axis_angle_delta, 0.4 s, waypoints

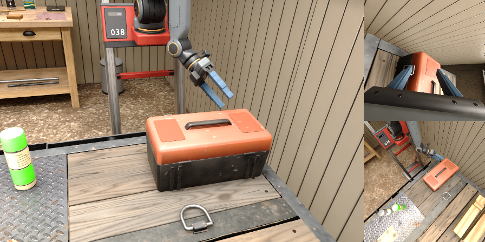R 542 160 210, 69 47 -55, 64 -3 77, 82. Camera 1423 -349 713, -80 31 -52, 32 94 7

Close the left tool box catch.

position: -1.4 -0.9 7.9; rotation: -0.12 -0.85 0.51 0.1; gripper: 12.8
